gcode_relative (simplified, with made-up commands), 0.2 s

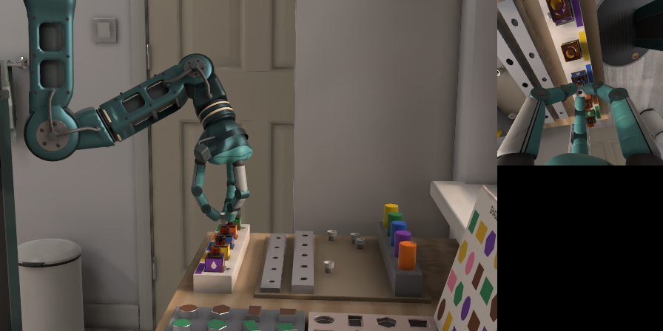R 342 22 93, 1 0 -100, -70 71 0, 12, tips 0 -14 152, 13 7 152, -12 7 152. Base. Camera 471 -1232 422, -7 98 -19, 100 7 0

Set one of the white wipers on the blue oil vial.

G91 G1 X-0.5 Y0.3 Z-0.3 A0.0 B0.0 C0.0 S0.0
